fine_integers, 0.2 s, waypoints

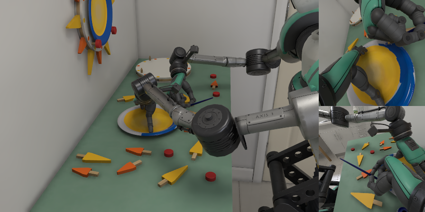R 433 -151 61, -59 38 -72, 51 86 4, 0, tips 17 38 106, 19 54 108, 7 45 62, -10 43 56, -22 42 51. L 576 -131 2, 0 0 -100, -24 97 0, 96, tips 15 36 106, 21 -130 107, 4 -129 108, -13 -131 105, -31 -125 83. Base. Camera 331 878 603, 18 -87 -46, -98 -19 -3
43323,-15054,6062,-6074,-23134,-3003,0,1738,3824,10622,1895,5362,10806,669,4519,6236,-978,4287,5617,-2220,4153,5094,57616,-13133,215,-3865,31156,-60,9600,1500,3632,10596,2103,-12974,10703,419,-12940,10849,-1264,-13106,10466,-3087,-12515,8324,0,0,0

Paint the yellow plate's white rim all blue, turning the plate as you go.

44540,-17938,6133,-4201,-23391,-2243,0,1979,5912,9483,2587,2957,8102,667,4523,6231,-985,4300,5603,-2164,4157,5187,57640,-13037,-204,-4032,31207,0,9600,1543,3622,10642,2096,-12945,10696,359,-13093,10851,-1259,-13076,10499,-3112,-12536,8295,-35,-1,-1
